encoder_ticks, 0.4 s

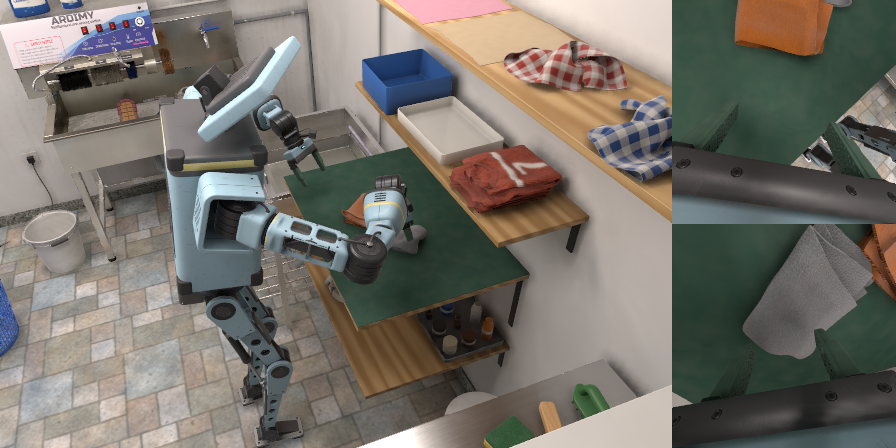R joints 81 36 -80 100 63 -76 61, 515 -137 965, 30 14 -94, -6 99 12, 69. L joints 70 77 -78 144 62 -55 21, 321 211 997, 34 -41 -85, -77 -64 0, 101. Torso joints 509. Base. Camera -31 -1358 2092, 20 75 -64, 95 -30 -5
2967,2458,1135,3185,2761,1183,2747,69,2843,2919,1163,3688,2748,1422,2288,101,509,0,0,2048

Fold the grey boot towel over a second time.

2967,2443,1147,3189,2780,1125,2954,69,2845,2920,1164,3690,2749,1421,2289,101,509,0,0,2048
